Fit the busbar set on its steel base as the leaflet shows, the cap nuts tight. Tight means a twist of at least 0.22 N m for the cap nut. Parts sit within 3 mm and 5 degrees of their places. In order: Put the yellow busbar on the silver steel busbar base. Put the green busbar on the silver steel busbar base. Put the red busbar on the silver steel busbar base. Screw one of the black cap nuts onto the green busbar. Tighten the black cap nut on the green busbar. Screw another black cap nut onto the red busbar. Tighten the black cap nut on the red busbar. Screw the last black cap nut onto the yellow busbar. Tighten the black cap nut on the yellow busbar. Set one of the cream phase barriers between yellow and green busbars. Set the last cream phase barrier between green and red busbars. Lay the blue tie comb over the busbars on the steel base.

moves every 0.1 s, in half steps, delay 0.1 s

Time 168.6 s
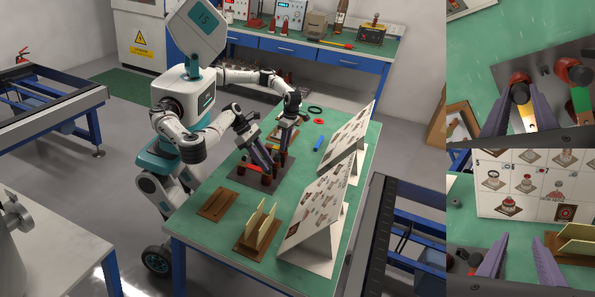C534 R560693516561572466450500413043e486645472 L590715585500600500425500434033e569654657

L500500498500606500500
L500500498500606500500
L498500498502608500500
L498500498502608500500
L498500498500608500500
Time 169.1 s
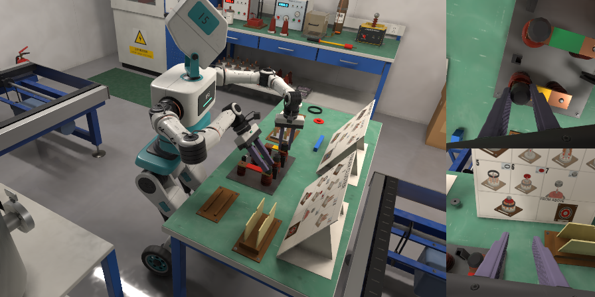C534 R561693516561572466450500413043e486645472 L590715585500600500402500519033e569654657

L498500498500608502500
L498500498500608502500
L498500498500608500500
L496500497502606500500
L496500497502606500500
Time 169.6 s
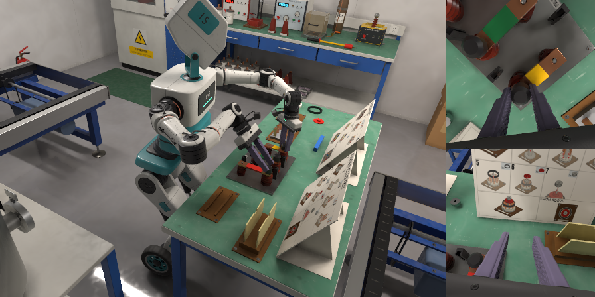C534 R561693516561572466450500413043e486645472 L590715585501600500473500596033e569655657

L496500497502608500500
L496500499502608500500
L496502499502608500500
L496502499502608500500
L498502500502608500500
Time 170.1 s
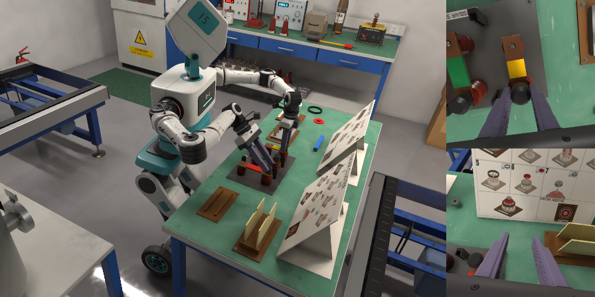C534 R560693516561572466450500413043e486645472 L590716585500600499567500574033e569655657

L498502500502584500500
L498500500502540500500
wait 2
L498500502502500500510
L498500502502500500508
hold
